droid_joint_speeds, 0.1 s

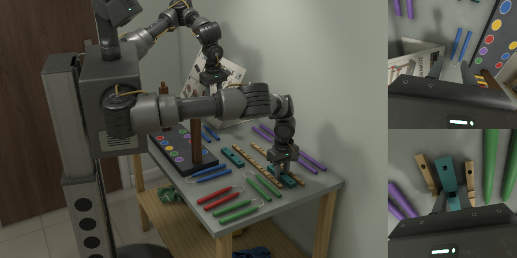R joints 92 3 -125 64 -58 17 47, 613 -111 14, 0 1 -100, -95 -30 0, 27. L joints 113 42 -110 125 -77 11 -82, 440 281 181, 0 1 -100, -96 -29 0, 42. Torso joints 720. Base. Camera 128 -1279 904, 12 87 -48, 99 -16 -4

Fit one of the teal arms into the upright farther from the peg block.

[0.08, 0.06, 0.04, 0.11, -0.05, -0.01, 0.02, 1.00, 0.00, 0.00, 0.00, 0.01, 0.00, 0.00, 0.01, 0.62, 0.000, 0.000, 0.000, 0.00]
